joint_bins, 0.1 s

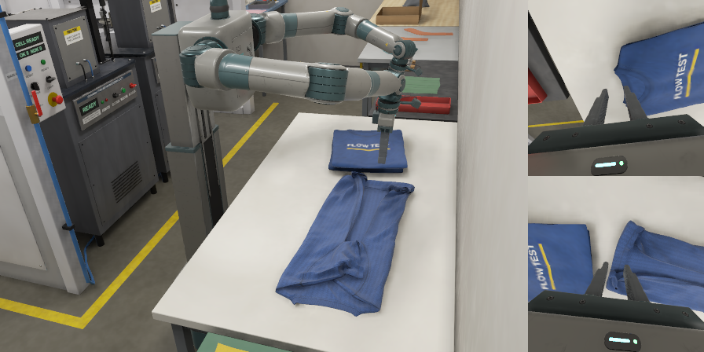R joints 91 19 -106 90 -86 75 68, 617 -54 935, -5 0 -100, 2 -100 0, 37. L joints 84 53 -97 90 -85 90 -142, 572 386 929, -26 0 -97, 2 -100 0, 37. Torso joints 773. Base. Camera 739 -1524 1687, -31 82 -49, 95 31 -7

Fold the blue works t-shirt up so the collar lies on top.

129 132 127 137 125 127 134 73 128 123 129 127 128 128 132 74 128 128 128 128
